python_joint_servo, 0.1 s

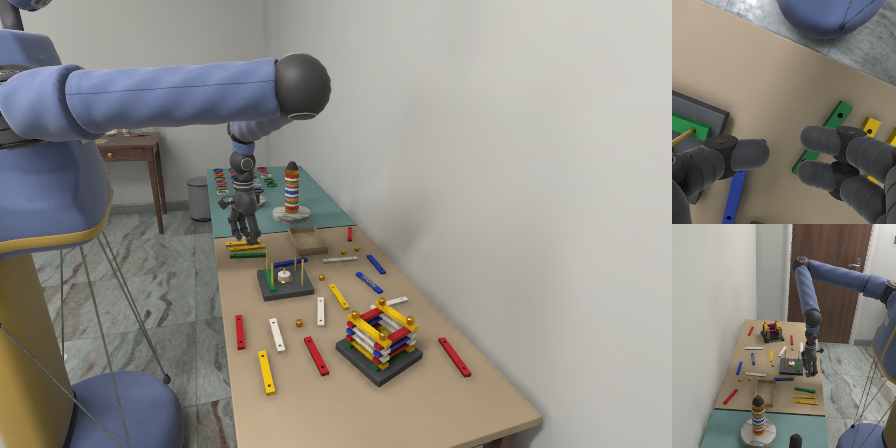R joints 100 25 -113 127 -70 -4 85, 546 -51 94, 0 0 -100, -26 97 0, 23, tips 0 -23 159, 15 22 160, -15 22 160. Torso joints 682. Base. Camera 355 -1170 644, 38 84 -40, 92 -39 5
arm.servo_j([1.740, 0.443, -1.966, 2.224, -1.229, -0.071, 1.481])
arm.gripper.move(0.023)
arm.move_thumb(0.000, -0.023, 0.159)
arm.move_index(0.015, 0.022, 0.160)
arm.move_middle(-0.015, 0.022, 0.160)
torso.move(0.682)
base.move(0.000, 0.000, 0.000)

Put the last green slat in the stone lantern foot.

arm.servo_j([1.692, 0.374, -1.959, 2.194, -1.227, -0.113, 1.757])
